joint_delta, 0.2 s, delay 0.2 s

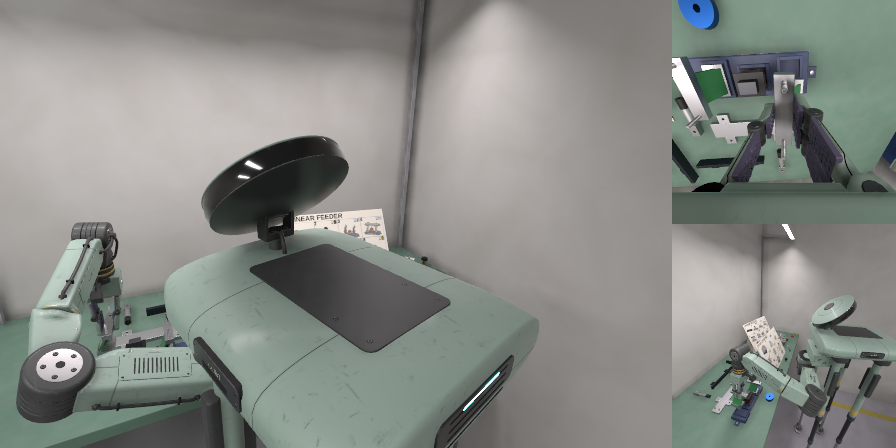R joints -86 106 66 106 -110 -104 -8, 619 218 1012, 7 2 -100, 31 95 4, 22. Torso joints 605. Base. Camera -350 326 1580, 69 -64 -33, -67 -74 3

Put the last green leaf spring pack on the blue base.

R475506539507476515492478 B500500500
